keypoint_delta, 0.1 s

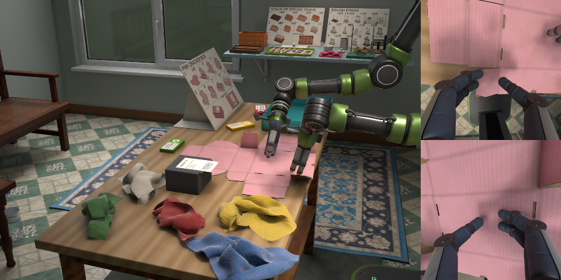R 194 662 1537, -22 96 -19, 20 23 95, 25, tips 0 -22 145, 12 21 147, -12 19 145. L 259 625 1348, -20 96 20, 28 -13 95, 30, tips 0 22 146, 12 -21 147, -12 -28 148. Base. Camera 1466, -1 37 93, 100 2 0

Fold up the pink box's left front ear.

R501504501491495484497503513t500500500i500501499m500529506 L504490519488506466498496496t500500501i500500500m500515496 B500500500
